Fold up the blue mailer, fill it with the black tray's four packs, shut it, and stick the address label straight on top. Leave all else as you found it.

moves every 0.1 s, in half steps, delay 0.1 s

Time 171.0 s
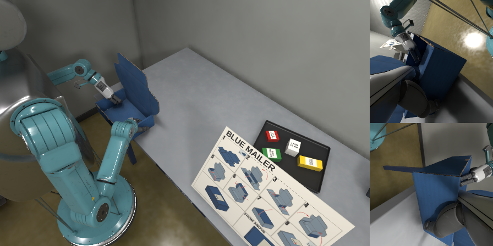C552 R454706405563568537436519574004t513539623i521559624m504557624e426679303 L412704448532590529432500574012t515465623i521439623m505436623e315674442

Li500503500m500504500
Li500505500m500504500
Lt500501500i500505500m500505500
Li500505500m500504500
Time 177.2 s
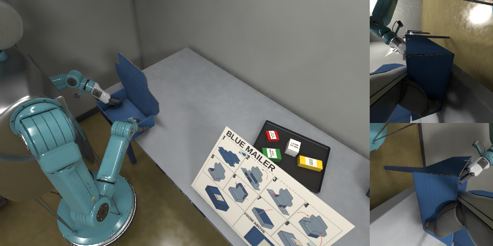C552 R454705404563569536436520574004t513539623i521559624m504558624e426679303 L414704448552570548432500574005t516464623i521444624m505443624e304673432

R528484507504506495500 L541482519504508495500
R542488515502510497500 L561488530501512498500t501481493i499513495m500506498
R551494519501514498500e508508535 L574492535501514498500
R555496520500516500500t503521491i499489496e509510540 L582496539501516498500m500507497
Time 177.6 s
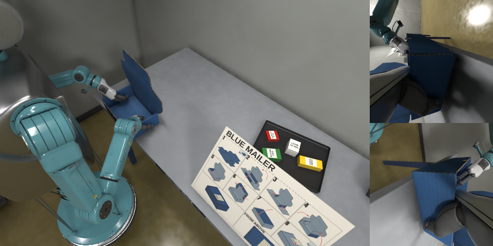C552 R461703406567567533440520578004t514539623i521560624m504558624e428679305 L424701453556569546437500578004t516463623i521445625m504443624e312674438

R556498519500516500500e512506540 L584498538500516500500
R555498520500514500500 L584498538500516500500
R554500522500514500500 L581500536500516500500e587488538
R552502521500516500500 L578502536500516500500e588486531
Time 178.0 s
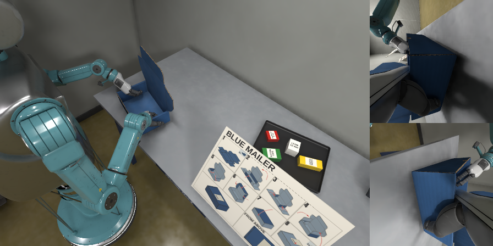C552 R473702410570567526449520584004t514539623i520560624m504558624e430680314 L442701461562568539447499585004t516464623i521445625m504444624e329674450

R549502518498514499500 L574500532498514499500e584482525
R531500512498508499500 L547500521500508500500
L518500506500504500500
hold
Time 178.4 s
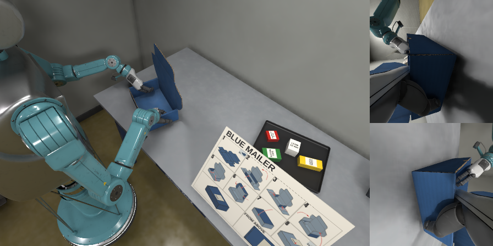C552 R482702413572567520456521588004t513539623i520560624m504558624e433681321 L454701467565568534454500589004t516464623i521445625m504444624e345670456

hold
Rt503520492
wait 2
R498500499 L498502499
hold
L498500499
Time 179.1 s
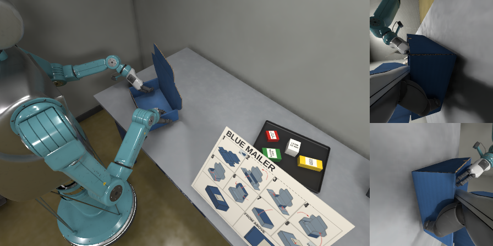C552 R482702413572567520456521588004t513539624i520560624m504558624e433681321 L454701467565568534454500589004t516464623i521445625m504444624e346670456

hold
hold
L500502500
R500502500t502520492 L500504500
R500504500e491488498 Le502488494
